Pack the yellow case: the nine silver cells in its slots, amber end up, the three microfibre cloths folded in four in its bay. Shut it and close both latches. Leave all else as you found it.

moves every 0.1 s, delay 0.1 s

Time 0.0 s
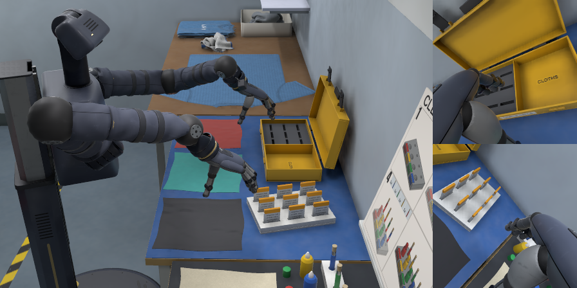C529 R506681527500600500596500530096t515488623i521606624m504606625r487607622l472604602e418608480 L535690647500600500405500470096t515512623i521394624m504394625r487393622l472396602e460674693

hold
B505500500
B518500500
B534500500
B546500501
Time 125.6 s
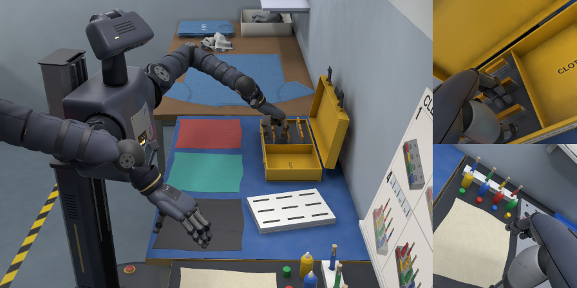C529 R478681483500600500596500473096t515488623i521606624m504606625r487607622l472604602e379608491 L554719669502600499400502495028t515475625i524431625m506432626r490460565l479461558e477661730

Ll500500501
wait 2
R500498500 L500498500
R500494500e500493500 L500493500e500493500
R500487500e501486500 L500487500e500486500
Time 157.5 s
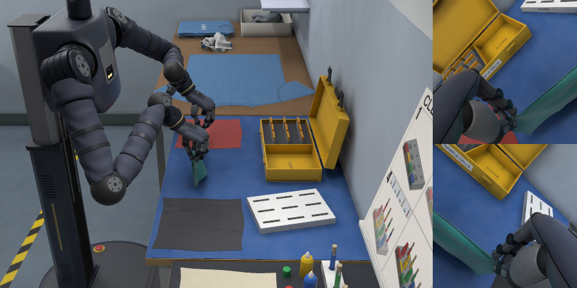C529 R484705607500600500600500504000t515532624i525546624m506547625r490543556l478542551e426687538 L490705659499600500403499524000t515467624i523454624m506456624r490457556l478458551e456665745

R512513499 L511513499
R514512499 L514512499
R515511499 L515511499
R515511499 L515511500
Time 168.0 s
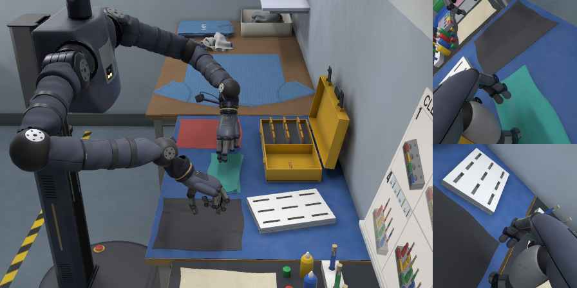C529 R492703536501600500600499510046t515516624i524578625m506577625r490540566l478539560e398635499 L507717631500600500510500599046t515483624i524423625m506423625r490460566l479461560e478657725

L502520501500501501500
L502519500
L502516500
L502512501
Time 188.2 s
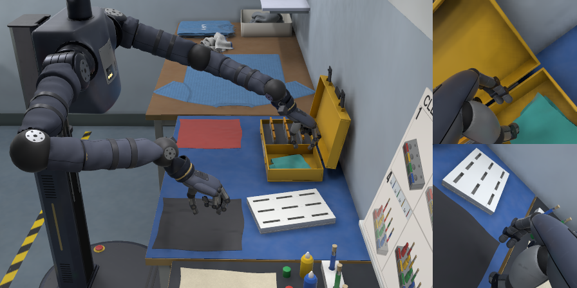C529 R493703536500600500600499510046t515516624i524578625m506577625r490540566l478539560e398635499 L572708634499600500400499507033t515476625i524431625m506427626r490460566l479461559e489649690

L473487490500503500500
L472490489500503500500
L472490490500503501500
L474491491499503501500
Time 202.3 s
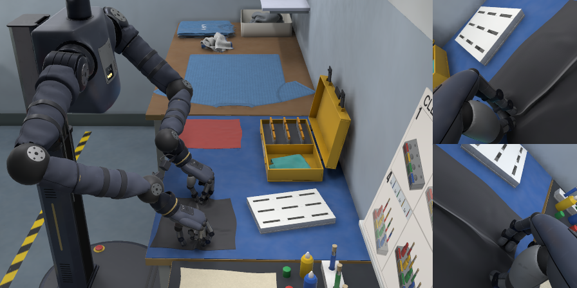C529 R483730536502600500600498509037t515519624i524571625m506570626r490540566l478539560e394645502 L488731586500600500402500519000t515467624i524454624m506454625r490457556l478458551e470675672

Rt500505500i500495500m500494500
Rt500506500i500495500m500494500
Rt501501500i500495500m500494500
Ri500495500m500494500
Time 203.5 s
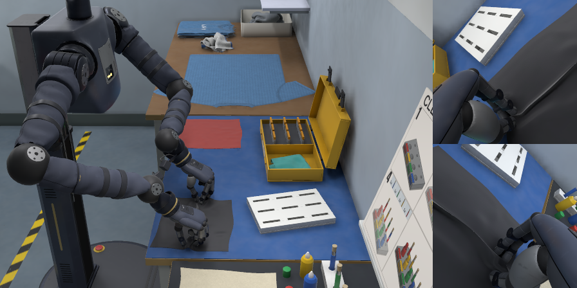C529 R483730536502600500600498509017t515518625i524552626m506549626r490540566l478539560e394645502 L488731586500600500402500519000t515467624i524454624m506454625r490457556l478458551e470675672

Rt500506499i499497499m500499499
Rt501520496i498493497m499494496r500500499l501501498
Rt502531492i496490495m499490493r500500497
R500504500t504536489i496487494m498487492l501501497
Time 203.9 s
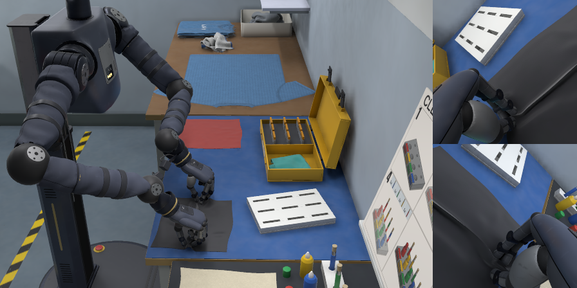C529 R483731535502600500600498509001t515529623i522545624m505544623r490540565l479539558e394645502 L488731586500600500402500519000t515467624i524454624m506454625r490457556l478458551e470675672

Rr500500497
Ri497487494m499489494r500500497l500500498
Rt504528489r500500497l500500498
R500504500t504529489i496486493r500500497l500500498
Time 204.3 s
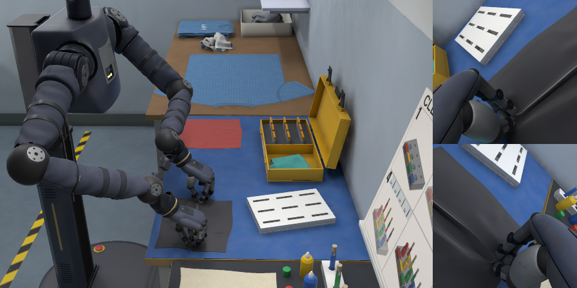C529 R483731536502600500600498509000t515530623i522545624m506544624r490540561l479540556e394645502 L488731586500600500402500519000t515467624i524454624m506454625r490457556l478458551e470675672

R500504500t503530489r500500497l500501498
Rl500501498
Rt503531488r500501498l500501498
Ri495488494l500501498
Rm498488492r500501498l500501498
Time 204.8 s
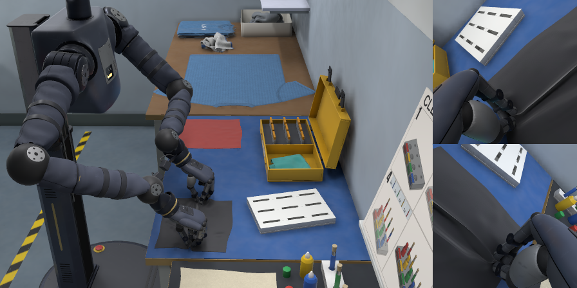C529 R483731535503600500600497509000t515530624i523545624m506544624r490541557l478542552e394645502 L488731586500600500402500519000t515467624i524454624m506454625r490457556l478458551e470675672

Rr499501499
hold
Rr499502499
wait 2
R500499500 L500496500
R500494500 L500491500
R501486500 L501484500
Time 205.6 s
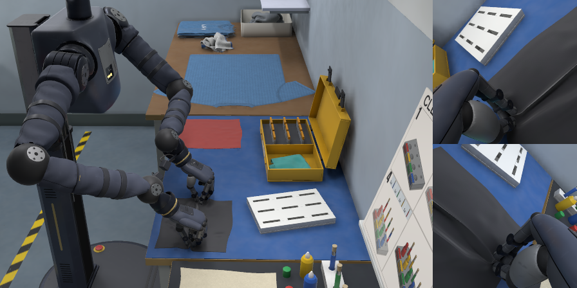C529 R483730536502600500600498509000t515530624i524545624m506544624r490543556l478542551e394644501 L488729586500600500402500519000t515467624i524454624m506454625r490457556l478458551e470675672

R500480500 L501480500
R499475500 L500475500m498514491
R499473500 L499473500
R500472500 L500472500e509489499
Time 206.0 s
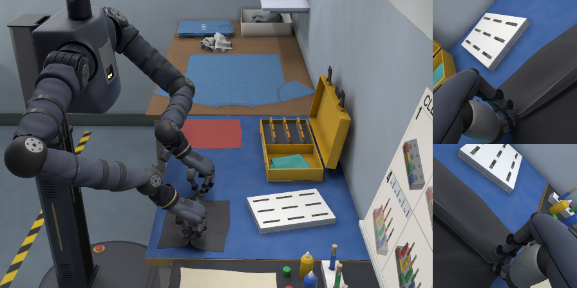C529 R483719535503600500600497509000t515531624i524545624m506544624r490543556l478542551e394635499 L488719586500600500402500519000t515467624i524454624m506454625r490457556l478458551e472672672

R500472501 L500472500t504469487e509488499
R500471501 L500471501e509488499
R500472502 L500472502e511484500
R500475508 L500475508e515480505
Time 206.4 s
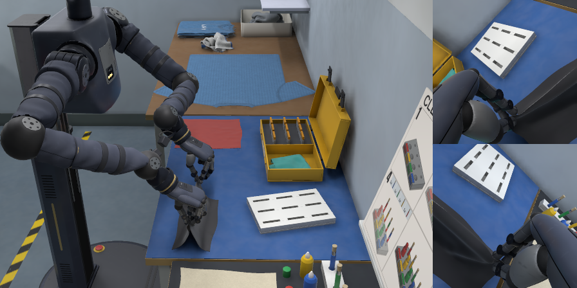C529 R483709536503600500600497509000t515531624i524545624m506544624r490543556l478542551e396621498 L488708586500600500402500519000t515466624i524454624m506454625r490457556l478458551e477666671

R500478514 L500478514e516478511
R500485521 L499486521e515481518
R501492526500499500500 L499492526e510489523
R500498528 L499498529500499501500e505498526
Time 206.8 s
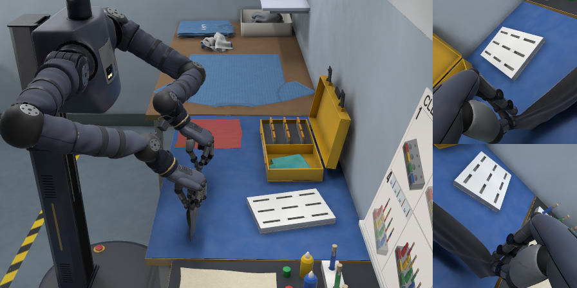C529 R483701542503600500600497509000t515531624i524545624m506544624r490543556l478542551e396625498 L488700593501600500402501519000t515466624i524454624m506454625r490457556l478458551e483659678

R500499528 L499499528
R500500529 L499500528500499500500
R501500529500499501500 L499500528
R501501528 L499501529
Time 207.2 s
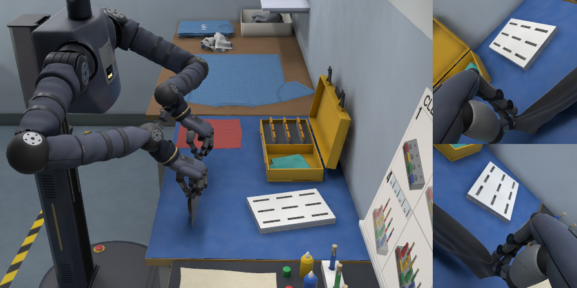C529 R484700555503600500600497509000t515531624i524545624m506544624r490543556l478542551e397644501 L488699605500600499402501518000t515466624i524454624m506454625r490457556l478458551e484660690

R500501529 L499501529501499501500
R500500529 L499501529e499497527
R501500528500499500500 L499500528e498496528
R501500528 L500500528500499500500e497496528
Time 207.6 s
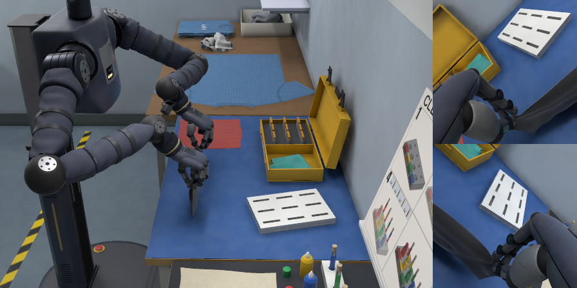C529 R484701567502600500599498510000t515531624i524545624m506544624r490543556l478542551e403659507 L488700618500600500401500517000t515466624i524454624m506454625r490457556l478458551e483659702

R500500528 L499501528
R500500529 L499501529
R500500529500499500500 L499500529
R500500529 L499500528501499500500
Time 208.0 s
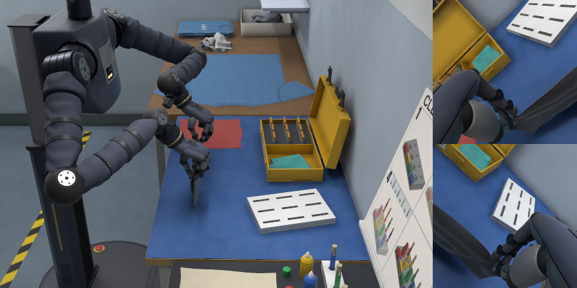C529 R485701581502600501599498512000t515531624i524545624m506544624r490543556l478542551e411671516 L489700632500600500401500516000t515466624i524454624m506454625r490457556l478458551e481658715

R500500528 L499500528
R501500528 L499500528500499500500e490492530
R500501528500499501500 L499500528e489490531
R500500528 L499500529
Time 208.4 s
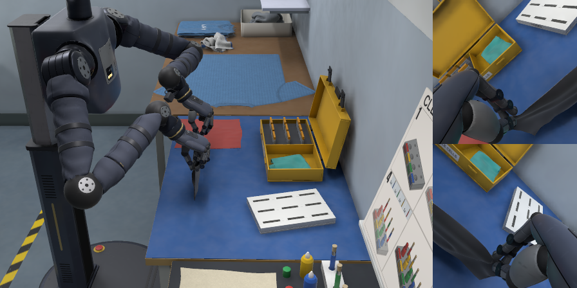C529 R486701591502600501599498512000t515531624i524545624m506544624r490543556l478542551e419680526 L489700642500600500401500514000t515466624i524454624m506454625r490457556l478458551e477655728

R500500528 L499501528
R500500525 L499501525500499501500
R500500522 L500500522
R501500517 L500500517e486498518
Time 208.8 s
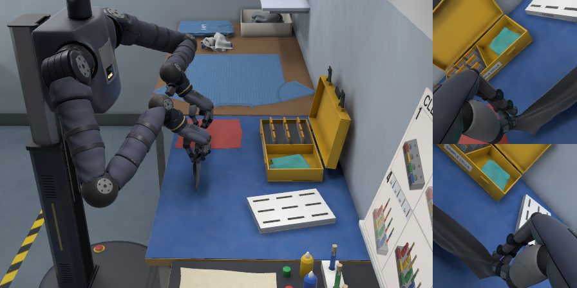C529 R486701603501600501599499513000t515531624i524545624m506544624r490543556l478542551e425685535 L489700654499600500401499514000t515466624i524454624m506454625r490457556l478458551e471652739

R500500512 L499500512
R500500506 L499500506
hold
hold
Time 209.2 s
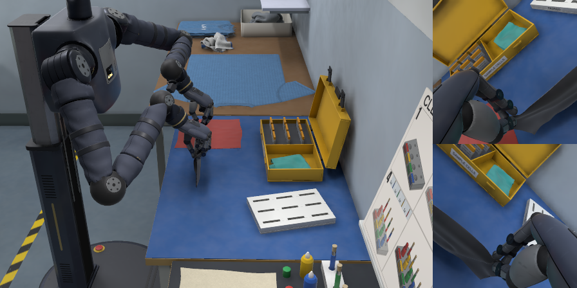C529 R487701607501600500599499513000t515531624i524545624m506544624r490543556l478542551e427686539 L489700658499600500401499514000t515466624i524454624m506454625r490457556l478458551e468652743

R500500500
L500500501
L500500501
hold
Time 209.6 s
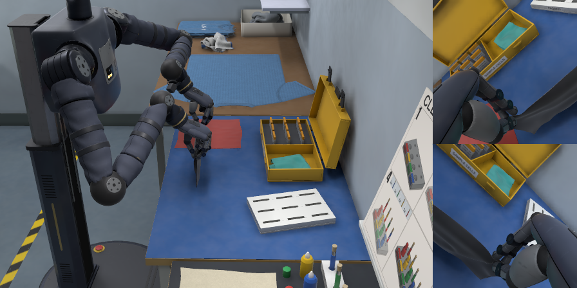C529 R487701607501600501599499513000t515531624i524545624m506544624r490543556l478542551e427687539 L489700658499600500401499513000t515466624i524454624m506454625r490457556l478458551e468652743

hold
hold
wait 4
R500503500 L500503500500500499500
R501506500500499501500 L501506500
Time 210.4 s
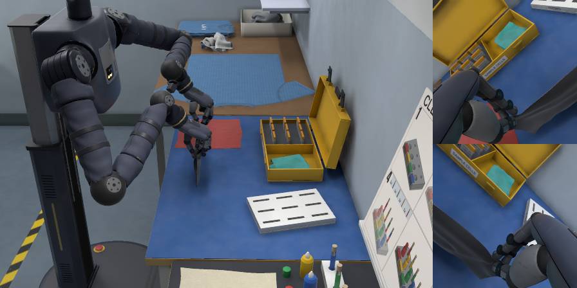C529 R487701607501600501599499513000t515531624i524545624m506544624r490543556l478542551e427687539 L489700658499600500401499514000t515466624i524454624m506454625r490457556l478458551e468652743

R502508500 L501510501500499500500
R503510500 L503513501
R506512500499500502500 L507514500500500501500
R510513500499500503500 L511513500500500502500
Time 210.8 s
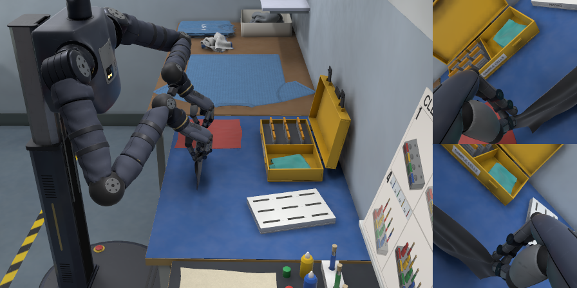C529 R488706607499600500599501513000t515531624i524545624m506544624r490543556l478542551e426687539 L491706658499600500401499513000t515466624i524454624m506454625r490457556l478458551e467654743

R514512500499500503500 L513512500500500503500
R515511500500500503500 L514511500500500503500
R515510500500500503500 L515511500500500503500
R515511500499500503500 L515511500501500503500
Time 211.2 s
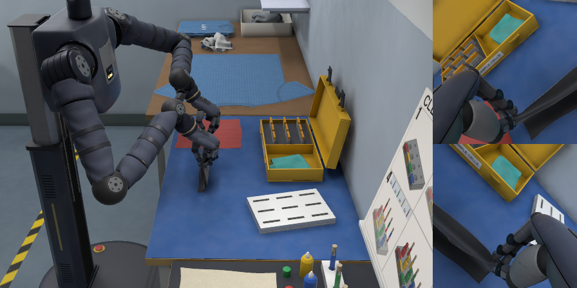C529 R493710607494600500599506514000t515530624i524545624m506544624r490543556l478542551e429687540 L496710658495600500401495513000t515466624i524454624m506454625r490457556l478458551e468655742

R515511500499500503500 L515511500501500503500
R515511500500500503500 L515511500500500503500e505497496
R514511500500500503500 L515511500500500503500
R514511500499500503500 L514511500500500504500
